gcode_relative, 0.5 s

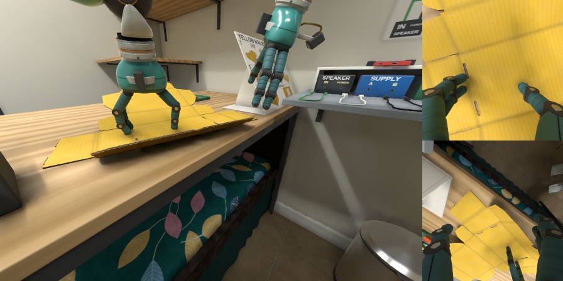R 552 -165 944, 27 19 -94, -95 20 -24, 126, tips 0 -78 144, 12 78 145, -12 78 145. L 550 92 861, 25 6 -97, 12 -99 -3, 89, tips 0 53 145, 12 -52 147, -12 -53 146. Base. Head -7 25. Camera 191 -11 979, 90 -11 -42, -12 -99 0

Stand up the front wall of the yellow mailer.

T1 G91 G1 X8.5 Y4.3 Z-2.1 A1.6 B0.6 C-3.0 S109.5
T1 M100 (thumb) 0.0 12.1 0.1
T1 M100 (index) 0.0 -12.7 -0.2
T1 M100 (middle) 0.0 -11.7 -0.1
T2 G91 G1 X0.0 Y0.0 Z0.0 A0.0 B0.0 C0.0 S74.0
T2 M100 (middle) 0.0 1.0 0.0
